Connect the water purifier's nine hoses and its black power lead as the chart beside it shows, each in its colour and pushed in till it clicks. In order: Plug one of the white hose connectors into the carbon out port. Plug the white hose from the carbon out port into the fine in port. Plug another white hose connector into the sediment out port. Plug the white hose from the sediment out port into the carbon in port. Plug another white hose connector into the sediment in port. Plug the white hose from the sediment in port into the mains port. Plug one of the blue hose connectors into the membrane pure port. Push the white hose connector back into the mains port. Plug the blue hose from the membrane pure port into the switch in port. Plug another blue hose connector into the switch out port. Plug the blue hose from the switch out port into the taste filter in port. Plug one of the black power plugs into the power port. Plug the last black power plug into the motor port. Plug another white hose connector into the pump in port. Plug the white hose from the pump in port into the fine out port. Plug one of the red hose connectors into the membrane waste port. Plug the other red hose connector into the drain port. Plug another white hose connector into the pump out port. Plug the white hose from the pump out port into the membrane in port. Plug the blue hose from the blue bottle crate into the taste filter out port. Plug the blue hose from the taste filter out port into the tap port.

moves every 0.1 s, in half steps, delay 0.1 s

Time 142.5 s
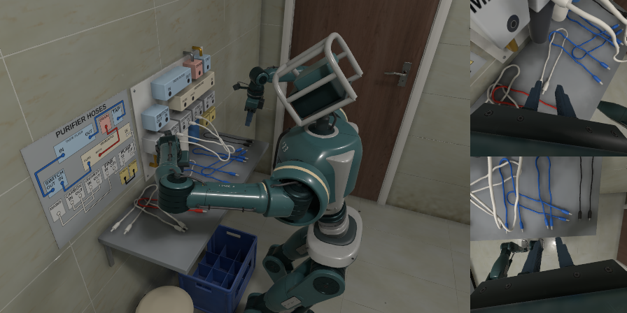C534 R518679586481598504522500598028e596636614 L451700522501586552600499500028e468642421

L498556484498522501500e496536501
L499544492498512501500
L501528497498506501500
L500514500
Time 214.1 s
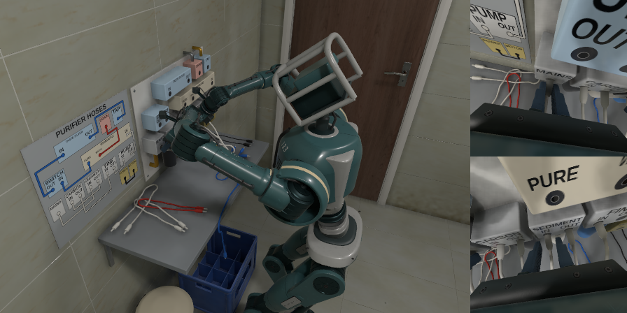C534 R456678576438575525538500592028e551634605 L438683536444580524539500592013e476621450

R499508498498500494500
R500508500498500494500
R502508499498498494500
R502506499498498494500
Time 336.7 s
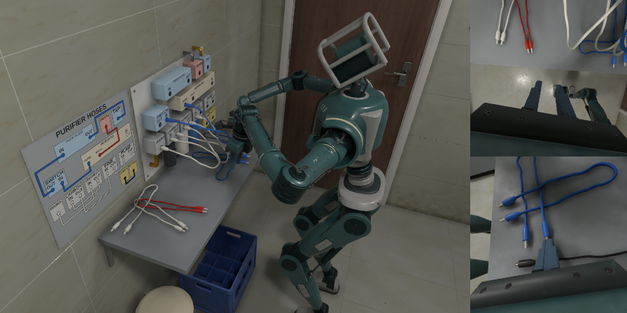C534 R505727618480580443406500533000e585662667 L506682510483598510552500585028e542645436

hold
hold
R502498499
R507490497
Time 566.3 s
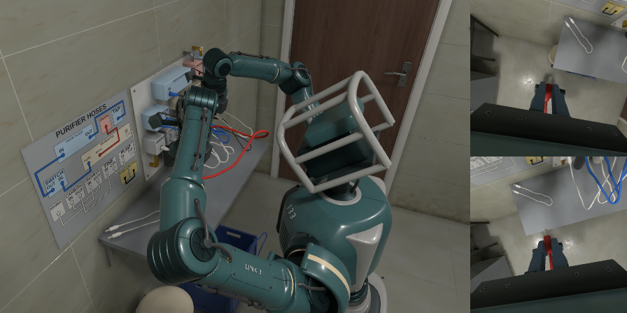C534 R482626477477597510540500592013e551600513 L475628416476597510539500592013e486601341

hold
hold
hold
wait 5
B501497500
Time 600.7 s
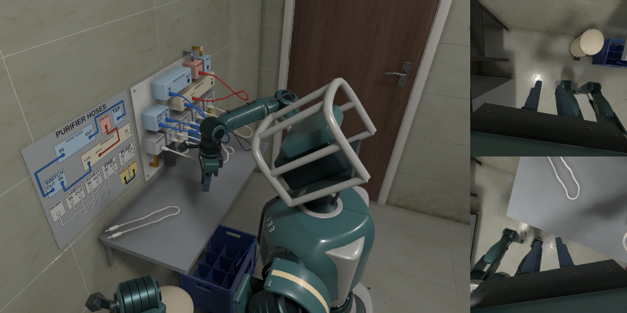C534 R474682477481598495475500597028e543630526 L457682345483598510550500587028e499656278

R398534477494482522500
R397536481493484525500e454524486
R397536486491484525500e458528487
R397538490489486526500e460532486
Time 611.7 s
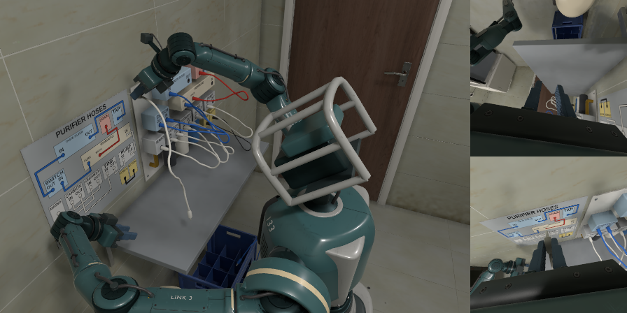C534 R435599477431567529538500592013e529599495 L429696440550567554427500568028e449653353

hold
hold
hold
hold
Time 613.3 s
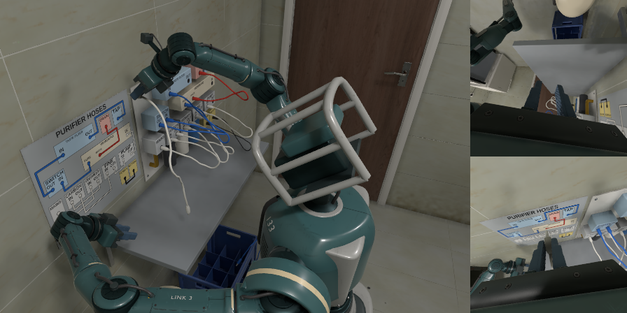C534 R436599477431567529538500592013e529599495 L429696440550567554427500568028e449653353

hold
hold
hold
hold
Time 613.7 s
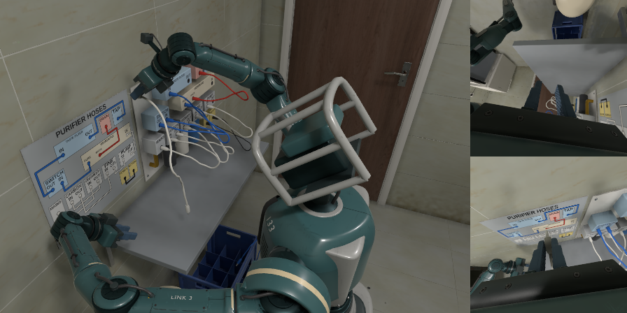C534 R436599477431567529538500592013e529599495 L429696440550567554427500568028e449653353

hold
hold
hold
hold
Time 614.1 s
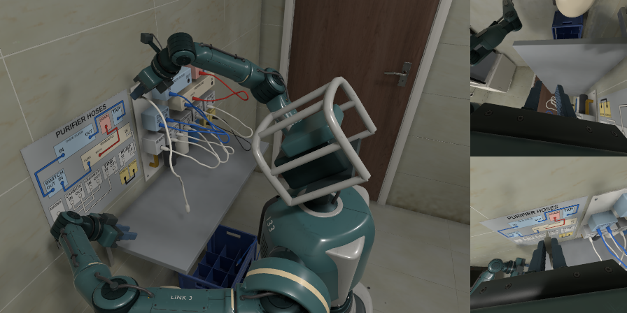C534 R436599477431567529538500592013e529599495 L429696440550567554427500568028e449653353

hold
hold
hold
hold
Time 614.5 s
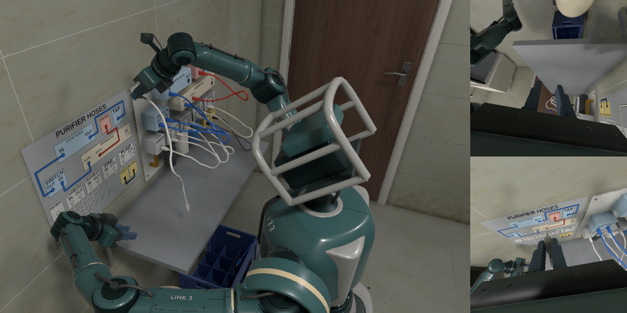C534 R436599477431567529538500592013e529599495 L429696440550567554427500568028e449653353

hold
hold
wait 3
L513504510504500498500
L528508521507500497500
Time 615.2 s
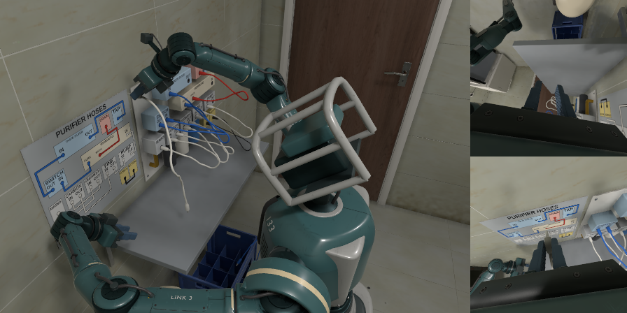C534 R436599477431567529538500592013e529599495 L429696440550567554427500568028e449653353

L543512532511500495500
L553512541514500497500
L563516550516502496500
L569518554517502495500
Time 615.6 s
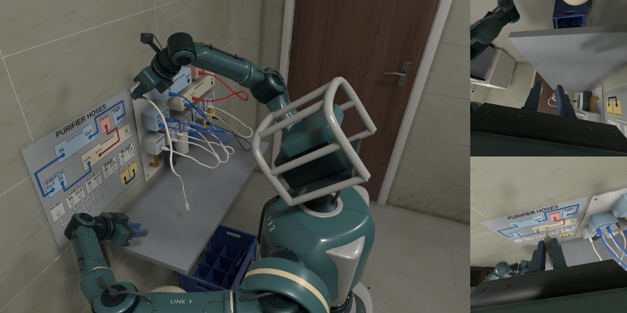C534 R435599477431567529538500592013e529599495 L439699448552561560427496568028e449658352

L569516554517502493500
L561510549515502494500
L546504540509500496500
L531500528
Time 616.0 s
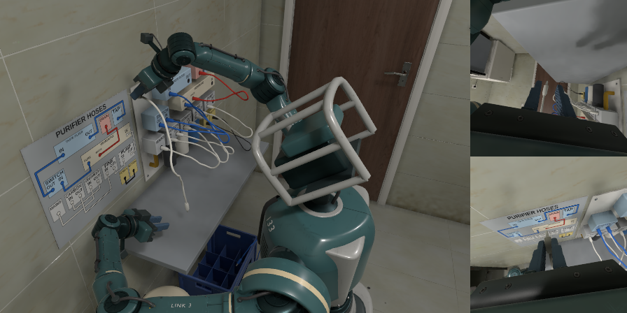C534 R435599477431567529538500592013e529599495 L453702459556551565428491569028e450664354

L518498517502500499500
L510498509
hold
hold
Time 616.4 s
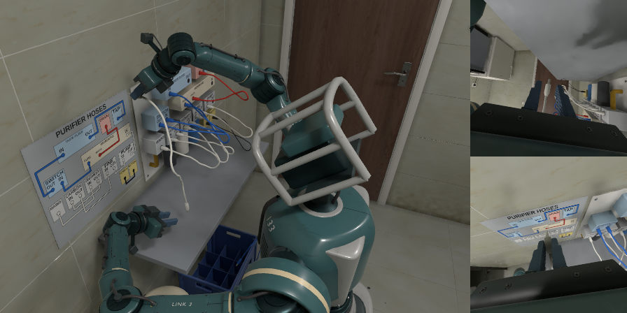C534 R435599477431567529538500592013e529599495 L456701462556550566428491568028e450665355

hold
L509498511501500502500
L519496525
L527494534499500503500e501486523
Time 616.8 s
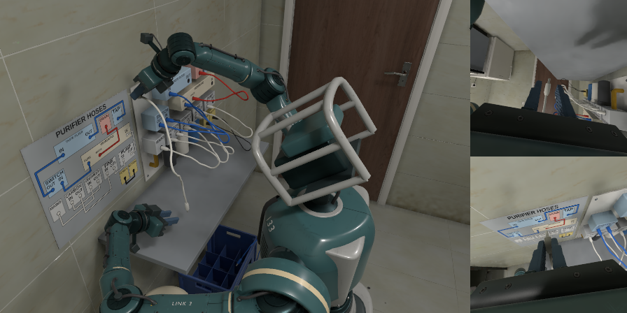C534 R435599477431567529538499592013e529599495 L458701464555550566428490568028e450665356

L528492536e501480528
L525492531499500503500e502488525
L520494522
L512498514
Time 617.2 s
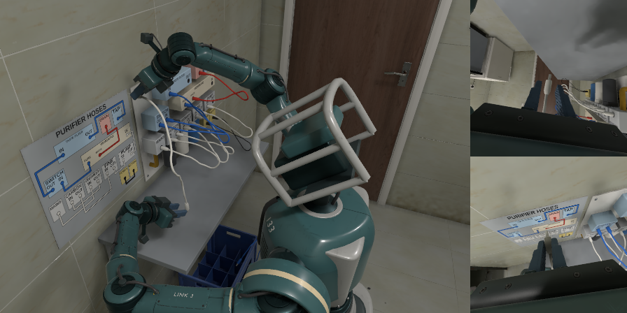C534 R436598477431567529538499592013e529599495 L463699471554552566428489568028e451662362

L507498508
L503500503
hold
hold
L507500506502500499500
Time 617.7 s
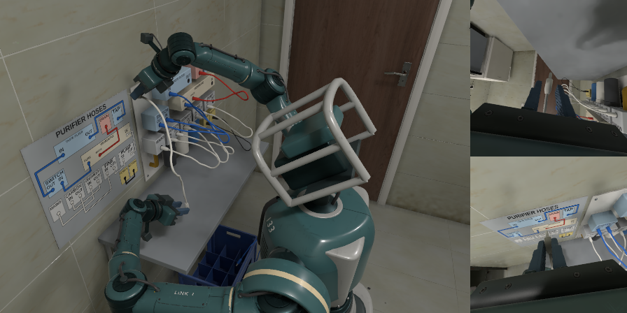C534 R436599477431567529538499592013e529599495 L464699472554552566428489568028e451662363

L513498512
L515498516
L512498513
hold
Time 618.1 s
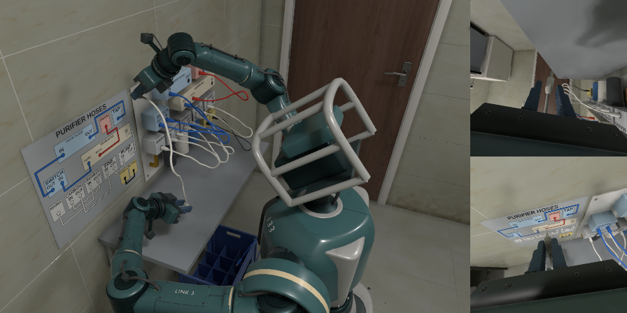C534 R436599477431567529538500592013e529599495 L467699475555551566428489568028e451662365

L503500501
L500500500
L500500500500500500472
hold
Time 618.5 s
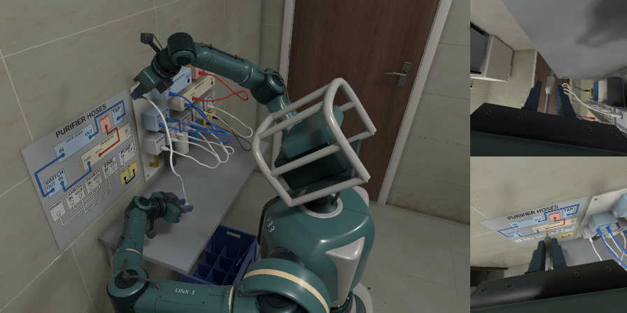C534 R436599477431567529538500592013e529599495 L467699475555551566428489568027e451662365

hold
hold
hold
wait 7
R517508495498500494500 L501490491497504503500
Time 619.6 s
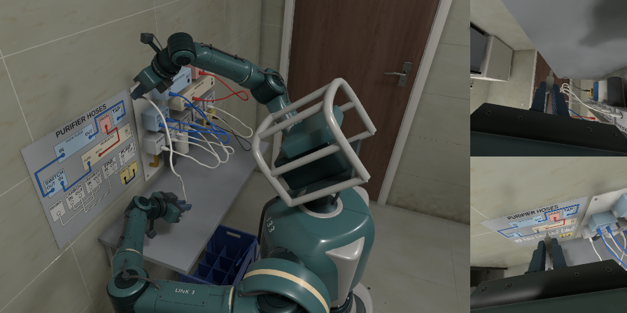C534 R436599477431567529538500592013e529599495 L467699475555551566428489568013e451662365

R537518491495500489500 L503480480492508507500
R558526487494500485500 L504468468487514512500
R569532485492500481500e529498523 L508460460484518515500
R582540480490502476500e531498524 L507452454482520518500
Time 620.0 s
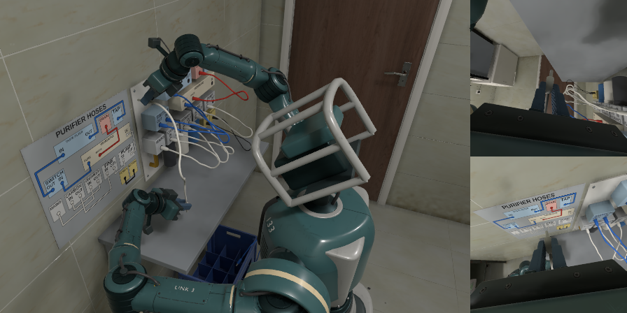C534 R446604475438574526538499592013e533600499 L468693469556561557435489575013e451654364

R594544477489502472500e532502526 L505448448482522520500
R598544475489500472500e531506528 L506446446482524520500
R599544477487500473500e529508529 L506446446482526520500
R599546477489500472500e538500524 L504444446483526522500
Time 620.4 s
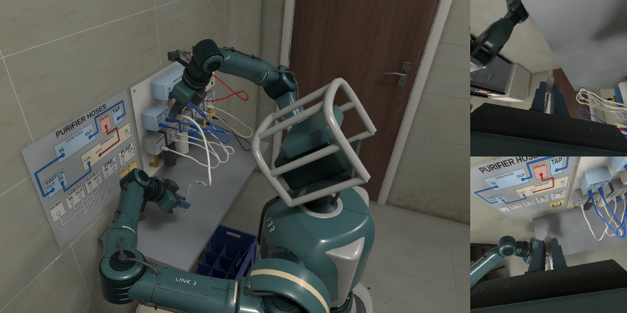C534 R464612470451585521538500592013e538600504 L469683459554574541448491585013e451644362

R597544478489500472500e544496517 L504444446484524524500
R590540477489502474500e536500515 L504444446486524525500
R580534478490502476500e524506516 L503444449487524527500
R562526483492500481500e517506515 L503444449489526526500
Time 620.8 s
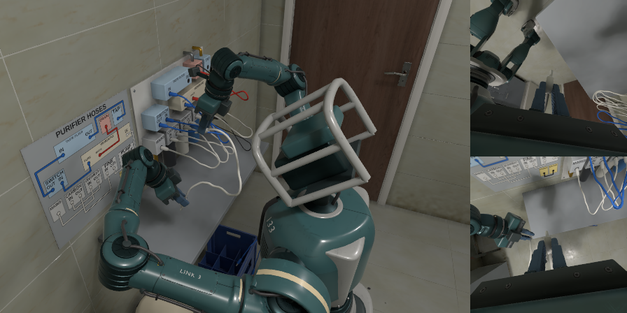C534 R486622465470594513539499592013e547601509 L470670446543588521468493595013e454628360

R546520490492500486500 L502444447489526526500
R526510494 L501444448491524525500e521448483
R507504497498500496500 L499444451493524526500e524450479
L501444450493524526500e523454478
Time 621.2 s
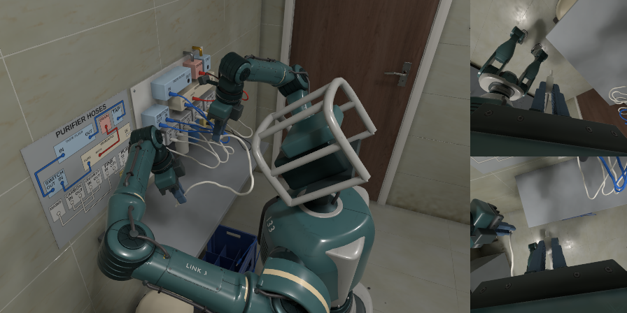C534 R492625464476597510539500592013e549602511 L470659436530595510485494599013e458619357

L501444450494524528500
L500442452496524528500
L500444452498526527500
L498444453500526526500
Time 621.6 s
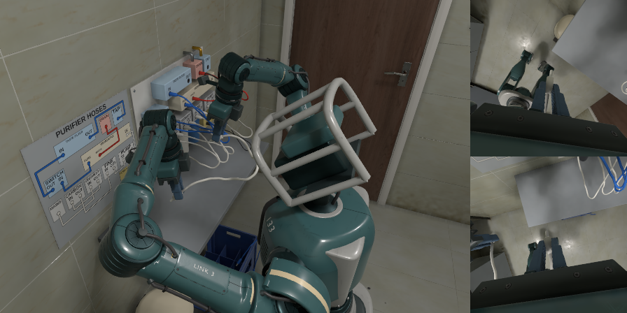C534 R492625464476597510539500592013e549601511 L470647426511599503505496600013e462610352

L498442453501524528500
L499442455502524527500
L502444456502524527500e527474459
L499448461503522524500e532472457
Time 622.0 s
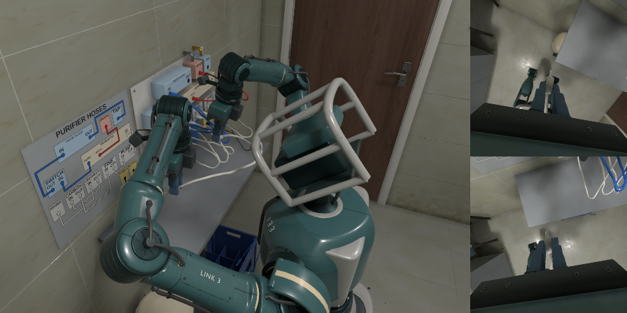C534 R492625464476597510539500592013e549602511 L470633415488599505526498597013e468603342

L499452466504520520500e534472456
L499462472504516516500e524482464
L501474480503512512500
L500486489
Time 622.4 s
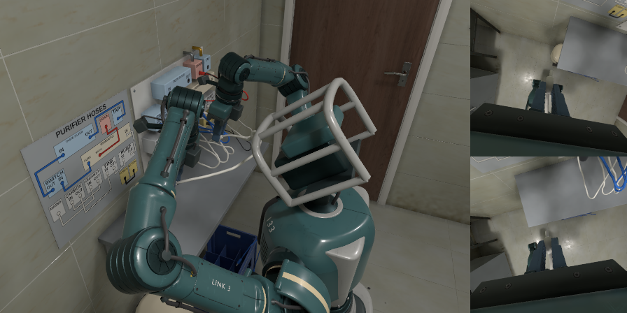C534 R492625463476597510539500592013e549602511 L470625409477597510538500593013e474599334

L498496496501502502500
hold
hold
L501500502
B500499500
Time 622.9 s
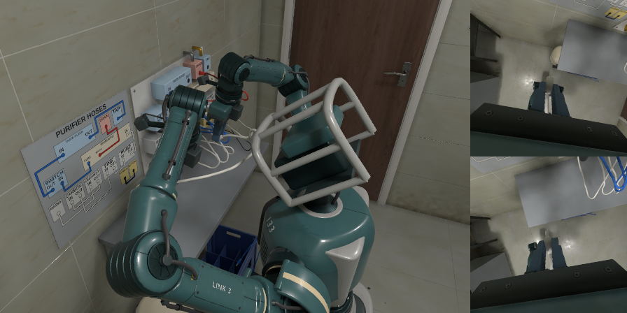C534 R492625464476597510539500592013e549602511 L470624408476597510539500592013e474600334

B500497500
B500495500
R501500502 B501493500
B501492500
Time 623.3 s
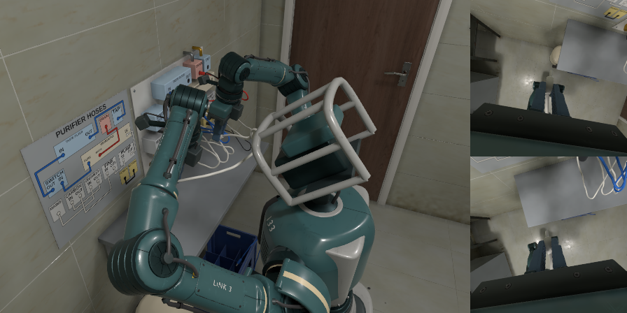C534 R492625465476597510539500592013e549602512 L470624409476597510539500592013e474599335

L500500500 B501490500
B501488500
B501485499
B501483499
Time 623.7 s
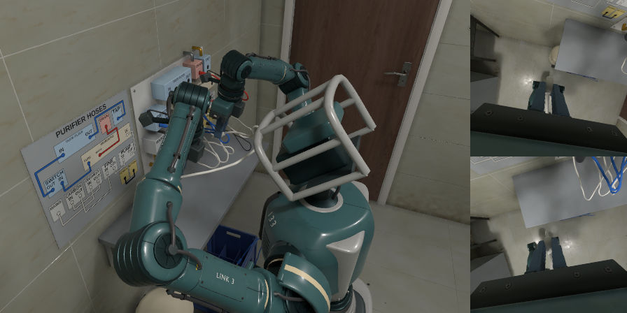C534 R494625469476597510539500592013e551602516 L471624413476597510539500592013e475600339

B501482500
B501481500
B502479500
B502477500
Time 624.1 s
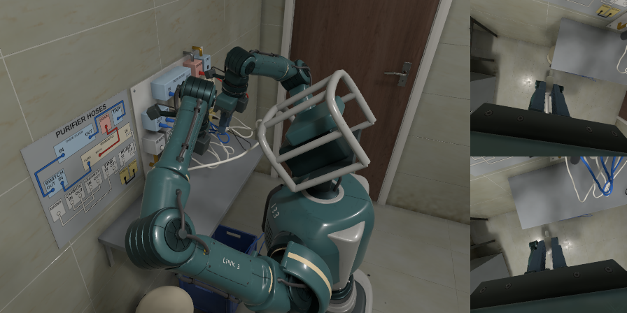C534 R496625476476597510539500592013e553602523 L474624421476597510539500592013e478599346

B502475500
B502474499
B502473499
B502471499
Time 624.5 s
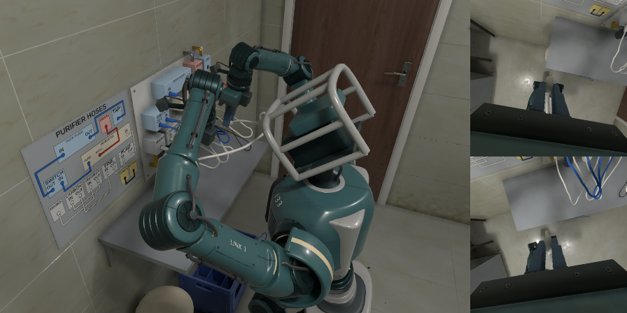C534 R500625488476597510539500592013e557602536 L477624433476597510539500592013e481599359

B502469500
B502468500
B502467499
B503466499
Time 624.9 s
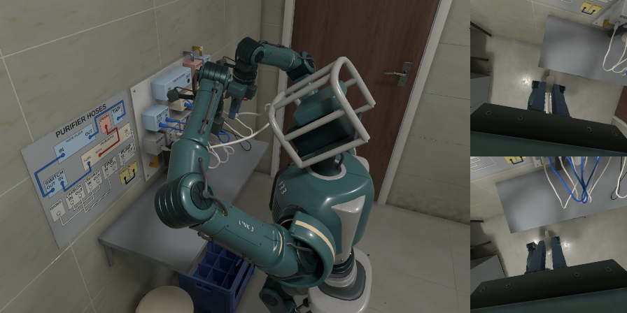C534 R503625499476597510539500592013e560602546 L481624444476597510539500592013e485599369

B503465499
B503464500
B502463500
B503462499
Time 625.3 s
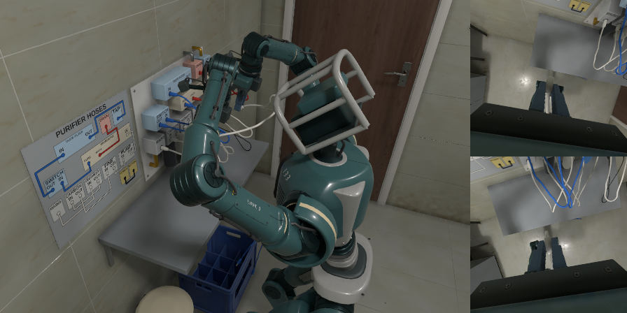C534 R508625513476597510539500592013e565602560 L485624458476597510539500592013e489599384

B503462499
B503461499
B503460500
B503459499
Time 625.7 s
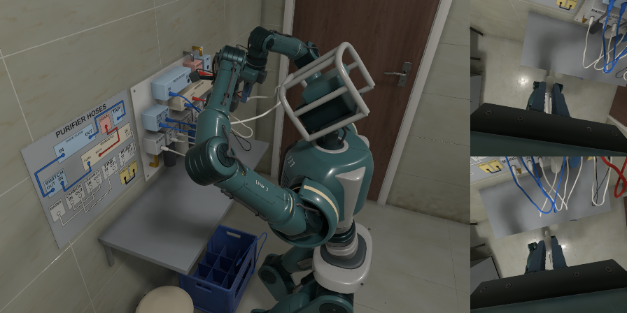C534 R514625531477597510540500592013e572602580 L491624476476597511540500592013e495599404

B503459499
B503459499
B503459500
B503459500
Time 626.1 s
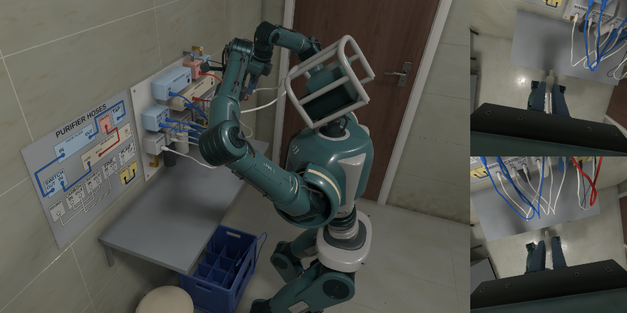C534 R519625548476597510540500592013e578602597 L497624493476597511540500592013e500599421

B503459499
B503459499
B503459499
B503459499
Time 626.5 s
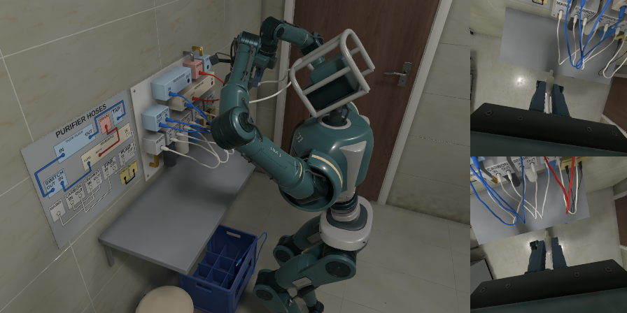C534 R525625565477597510540500592013e583602614 L502624511476597511540500592013e506599438

B503459499
B503460500
B503461500
B503461499
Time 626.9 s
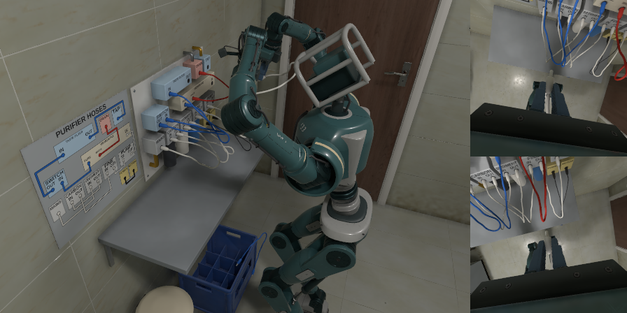C534 R531625582476597510540500592013e589602631 L508624527476597511540500592013e511599455

B503461499
B503462499
B502464500
B502465500
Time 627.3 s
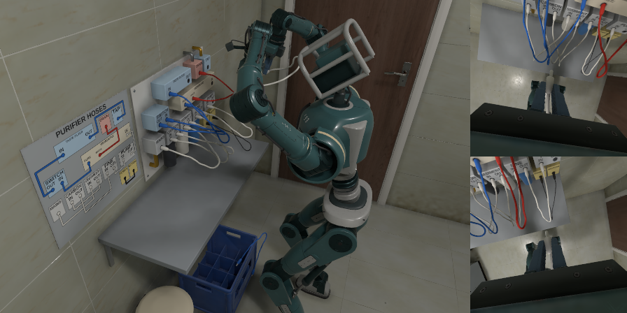C534 R535625596477597510540500591013e593602643 L512624542476597511540500592013e515599467

B503466499
B503466499
B502467499
B502469500
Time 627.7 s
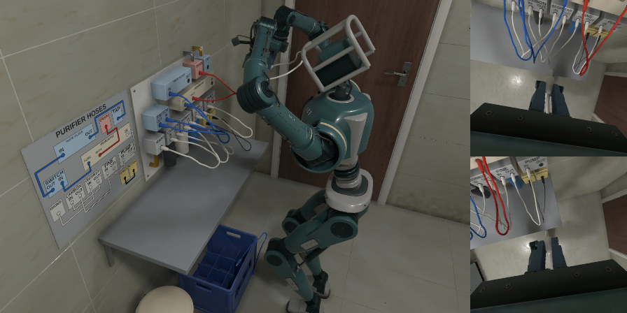C534 R541625612477597511541500591013e599602660 L517624558476597511540500591013e521599484

B502471500
B502472500
B502473499
B502475499
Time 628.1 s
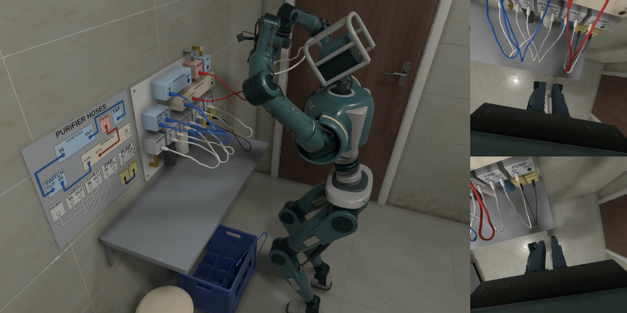C534 R544625623477597511541500591013e602602669 L521624568476597511540500591013e524599493

B502476500
B502478500
B502480500
B501482499
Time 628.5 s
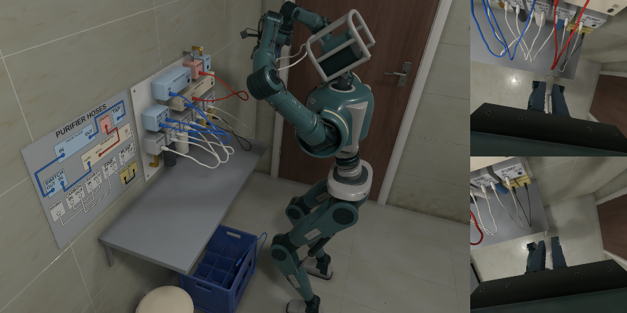C534 R548625634477597511541500591013e606602681 L525624579476597511541500591013e527599505

B501483499
B501485500
B501487500
B501489500
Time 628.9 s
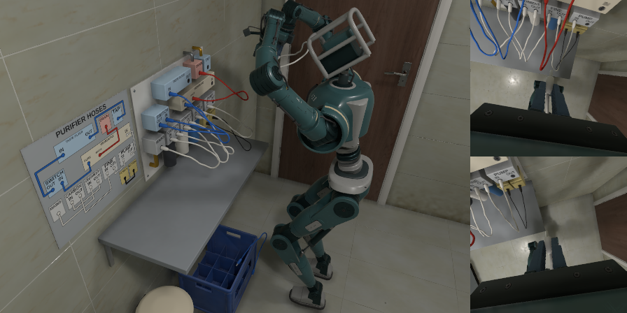C534 R550625641477597511541500591013e609602687 L527624586476597511541500591013e529599512

B501490500
B500492500
B500494500
hold
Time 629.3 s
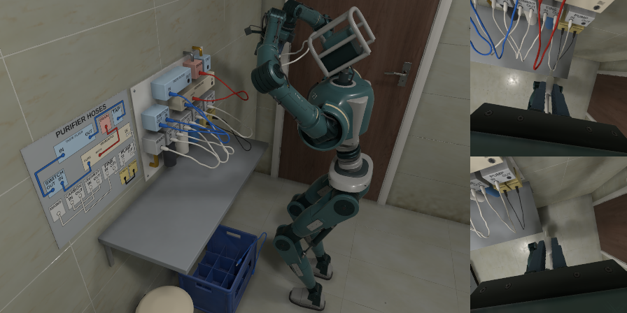C534 R551625644477597511541500591013e610602690 L528624589476597511541500591013e530599514

B500499500
hold
hold
hold
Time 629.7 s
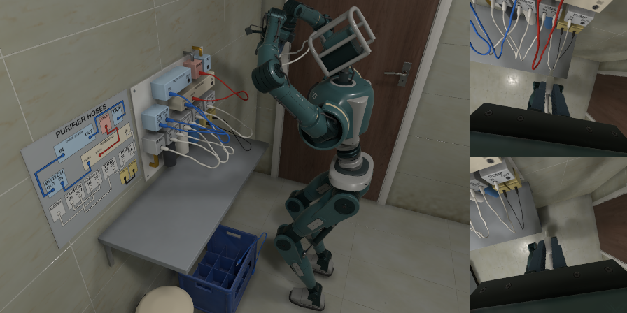C534 R552625645477597511541500591013e610602691 L529624590476597511541500591013e531599515

hold
hold
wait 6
R486514497502498504500
R472530495503498507500
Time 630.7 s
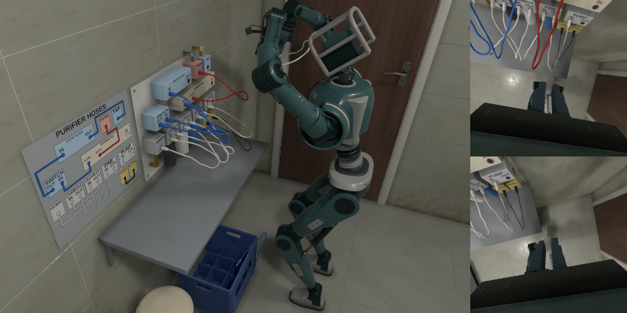C534 R551626644476596511540500591013e609602691 L529624590476597511541500591013e531599515

R457544492505496511500
R447554493506496515500
R435566491507494517500
R430572489508494518500
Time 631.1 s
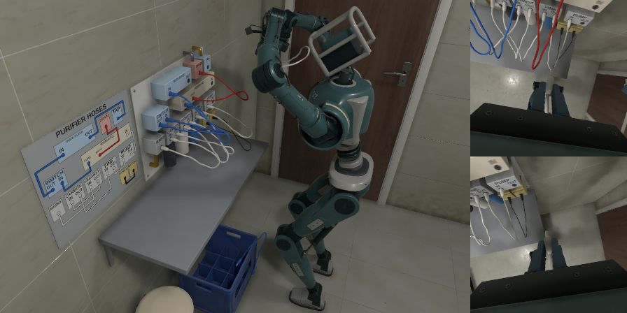C534 R540638643466593514538499593013e604605691 L529624590476597511541500591013e531599515

R426576486507492521500e463516496
R426574486507492521500e463516494 L499502503
R426574486507494521500e457520492 L494510511502500506500
R425574487507494521500e454524489 L485520522506498513500
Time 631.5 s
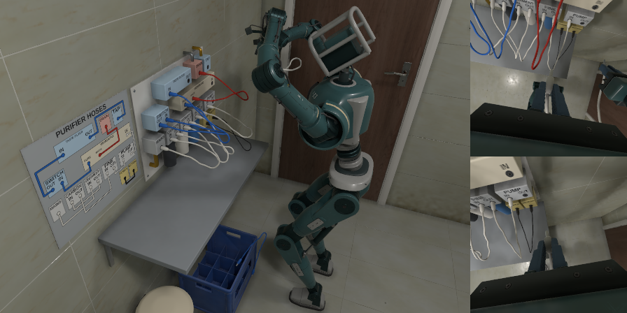C534 R524654640452586517534500594013e595609690 L528625591475596511541500591013e531600516

R425576487507492521500e451526488 L479530533509496520500
R425574487507492521500e451528486 L477534538510496522500
R425572489505494522500e449532483 L478530536509498520500
R426570490505494522500 L483524527507498517500
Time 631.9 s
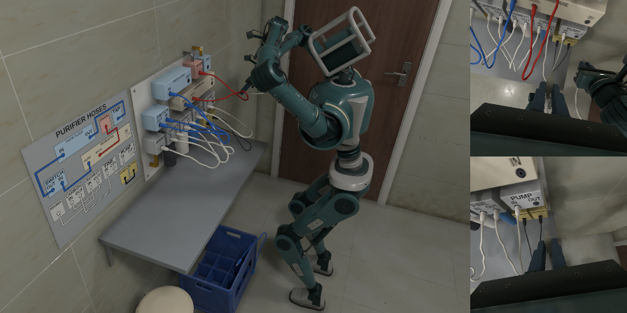C534 R508670637440578518529500596013e584615686 L523632598461591516538500592013e530600518

R428558499505494517500 L491514515505500511500
R431544508504496514500 L498504505
R445526513501498508500
R461514515
